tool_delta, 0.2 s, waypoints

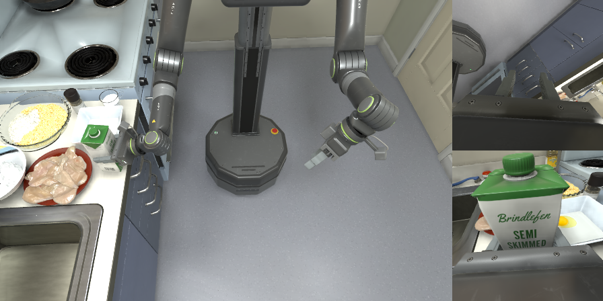R -405 781 510, -95 31 8, 8 -1 100, 67. L 240 678 409, -48 87 -7, -55 -36 -75, 45. Camera 869, 0 84 55, 100 0 0

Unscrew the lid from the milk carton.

R516500495501500501496 L500499500500500500500
